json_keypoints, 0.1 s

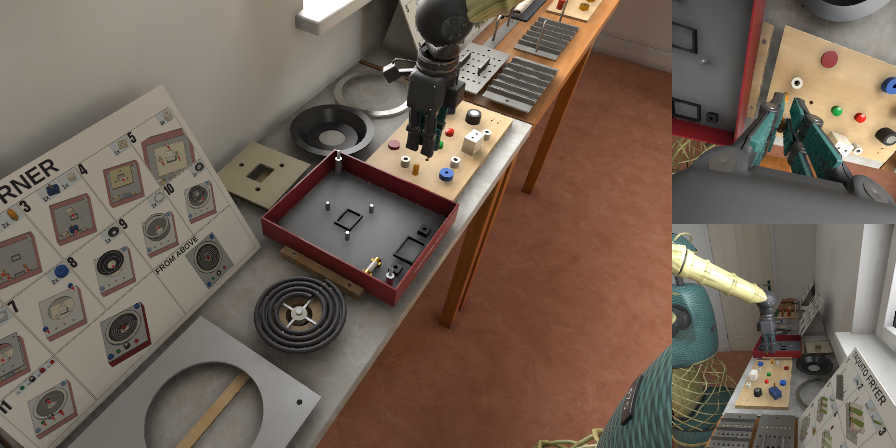R 620 -294 98, 0 0 -100, -1 -100 0, 11. Camera 355 396 664, 37 -57 -74, -83 -56 1
{"arm": {"points": [620.2, -294.3, 217.9, 620.4, -279.0, 97.9, 620.2, -309.7, 98.0]}}

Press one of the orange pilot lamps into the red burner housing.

{"arm": {"points": [599.7, -244.2, 220.7, 599.4, -230.4, 100.7, 599.3, -257.6, 100.6]}}
